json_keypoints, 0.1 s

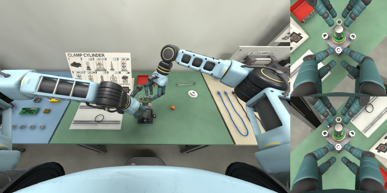R 443 -37 190, -32 31 -90, 70 71 0, 23, tips 19 -19 131, 19 20 131, -19 15 130, -19 -14 130. L 368 37 187, 32 -30 -90, -70 -72 0, 21, tips 19 19 130, 19 -18 131, -19 -14 129, -19 13 129. Base. Head 0 54. Camera 127 1 620, 58 0 -81, 0 -100 0
{"right": {"points": [481.1, -74.1, 297.4, 428.0, -52.2, 189.9, 458.1, -21.5, 189.9], "thumb": [19.0, -19.1, 131.3], "index": [18.6, 20.1, 130.9], "middle": [-18.6, 14.6, 129.9], "ring": [-18.6, -14.5, 129.8]}, "left": {"points": [330.2, 73.8, 294.9, 353.9, 22.6, 187.0, 382.6, 52.0, 187.1], "thumb": [18.6, 18.9, 130.3], "index": [18.6, -18.4, 130.7], "middle": [-18.6, -14.5, 129.4], "ring": [-18.6, 13.4, 129.1]}, "base": [0.0, 0.0, 0.000], "head": [0.000, 0.948]}

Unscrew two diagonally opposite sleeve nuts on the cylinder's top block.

{"right": {"points": [447.7, -95.2, 297.4, 416.3, -46.8, 190.6, 451.5, -38.0, 190.5], "thumb": [19.0, -14.1, 131.3], "index": [18.6, 15.1, 130.9], "middle": [-18.6, 12.6, 130.9], "ring": [-18.6, -12.5, 130.8]}, "left": {"points": [364.5, 95.2, 295.6, 360.3, 37.6, 188.8, 396.0, 46.6, 188.8], "thumb": [18.6, 15.9, 131.3], "index": [18.6, -14.3, 130.7], "middle": [-18.6, -13.5, 131.4], "ring": [-18.6, 13.4, 131.1]}, "base": [0.1, -0.1, 0.000]}
